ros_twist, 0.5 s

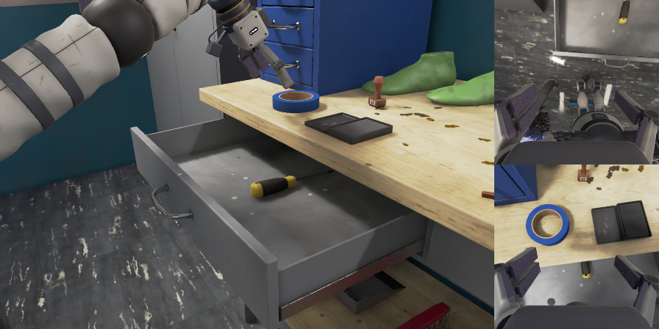R 651 -67 971, 50 -8 -86, -21 -98 -3, 120. L 383 135 1110, 0 0 -100, 0 -100 0, 120. Camera 154 -715 1152, 50 76 -41, 83 -56 -5

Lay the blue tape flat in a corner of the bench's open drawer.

right_twist: {linear: {x: 0.071, y: 0.005, z: -0.040}, angular: {x: -0.06, y: -0.31, z: -0.08}}
right_gripper: {position: 0.120}
left_twist: {linear: {x: 0.000, y: 0.000, z: 0.000}, angular: {x: 0.00, y: 0.00, z: 0.00}}
left_gripper: {position: 0.120}
